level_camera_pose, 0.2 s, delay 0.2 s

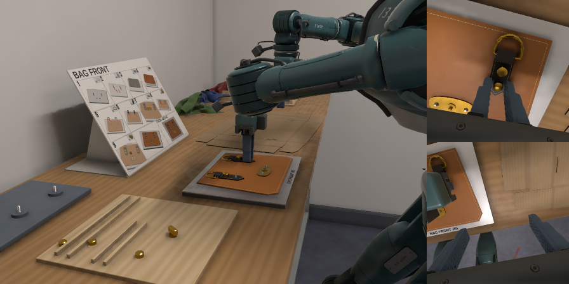R 195 204 1104, 0 100 0, 30 0 95, 92. L 91 335 1011, -1 100 -1, 31 1 95, 20. Base. Camera 371, 0 28 96, 100 1 0
R549551526500600500530500595092 L523584503499600499531501595020 B500500500

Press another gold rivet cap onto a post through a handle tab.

L522578500499600500531501595020
